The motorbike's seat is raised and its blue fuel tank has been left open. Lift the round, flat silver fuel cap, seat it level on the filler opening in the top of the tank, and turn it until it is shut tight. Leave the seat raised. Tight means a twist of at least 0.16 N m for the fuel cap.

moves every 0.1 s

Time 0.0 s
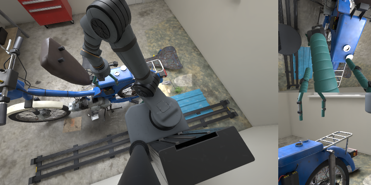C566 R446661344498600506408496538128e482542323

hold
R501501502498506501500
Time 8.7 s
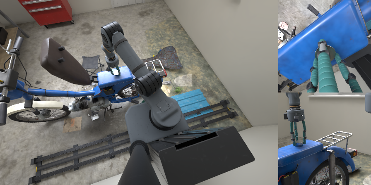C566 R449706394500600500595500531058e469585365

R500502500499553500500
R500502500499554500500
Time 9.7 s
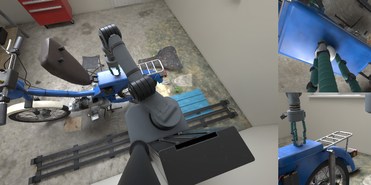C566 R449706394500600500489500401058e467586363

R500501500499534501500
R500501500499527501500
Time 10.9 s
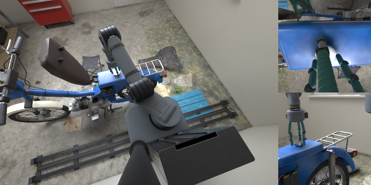C566 R449707394500600500446500416070e466586361

R500498500500500501513
R500491500
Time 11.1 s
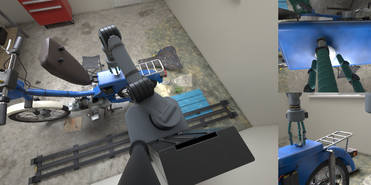C566 R449706394500600500446500416077e467586361

R500482500500500503513
R500474500500500509500
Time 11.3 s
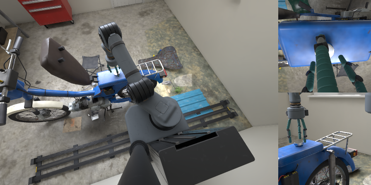C566 R449701393496600500447498416086e468583361

R501469500500500514504
R503468500500500517500
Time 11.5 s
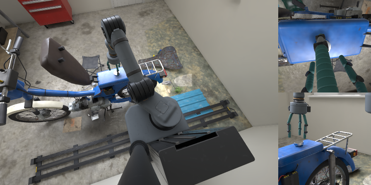C566 R449694393484599501447493416090e473575360

R504468500500500518504
R505469500501500518500e531480495
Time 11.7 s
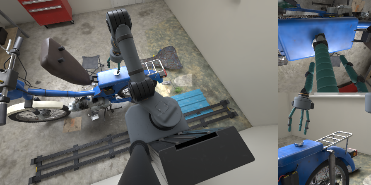C566 R450687393471596502448486416094e480569360

R506470501501500517500
R504476500500500514500
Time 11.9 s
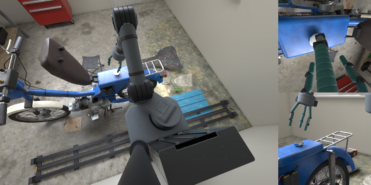C566 R451681394460592503450481416094e487565358

R503484501500499511500
R502493501500499506500
